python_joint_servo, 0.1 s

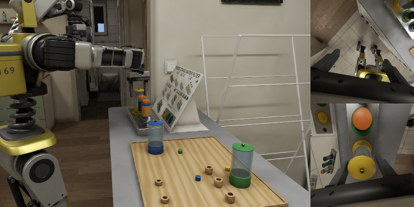R joints 84 -2 -83 46 -100 91 154, 556 2 133, 0 -1 -100, -95 30 0, 68. L joints 135 50 -101 118 127 -98 68, 320 180 361, 0 0 -100, 0 -100 0, 110. Torso joints 478. Base. Camera -294 -958 414, 69 68 -25, 70 -71 0
right.servo_j([1.462, -0.028, -1.449, 0.800, -1.737, 1.589, 2.696])
right.gripper.move(0.068)
left.servo_j([2.362, 0.866, -1.759, 2.052, 2.215, -1.713, 1.185])
left.gripper.move(0.110)
torso.move(0.478)
base.move(0.000, 0.000, 0.000)

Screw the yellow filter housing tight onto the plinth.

right.servo_j([1.471, -0.027, -1.466, 0.798, -1.722, 1.581, 2.225])
